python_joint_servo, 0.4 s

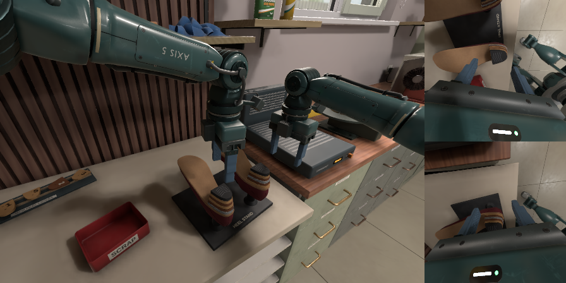R joints 96 30 -86 65 91 -98 -92, 581 -211 1003, 0 0 -100, -79 -61 0, 69. L joints 131 -1 -128 75 -38 73 -19, 472 -23 1049, -1 0 -100, -96 -30 1, 73. Torso joints 363. Base. Head 0 30. Camera 120 0 1316, 87 0 -50, 0 -100 0
right.servo_j([1.667, 0.523, -1.495, 1.133, 1.595, -1.718, -1.607])
right.gripper.move(0.069)
left.servo_j([2.282, -0.026, -2.227, 1.316, -0.662, 1.276, -0.328])
left.gripper.move(0.073)
torso.move(0.363)
base.move(0.000, 0.000, 0.000)
head.move(0.001, 0.524)

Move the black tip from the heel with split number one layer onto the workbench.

right.servo_j([1.667, 0.524, -1.495, 1.135, 1.595, -1.717, -1.606])
right.gripper.move(0.070)
left.servo_j([2.238, -0.038, -2.249, 1.363, -0.697, 1.192, 0.061])
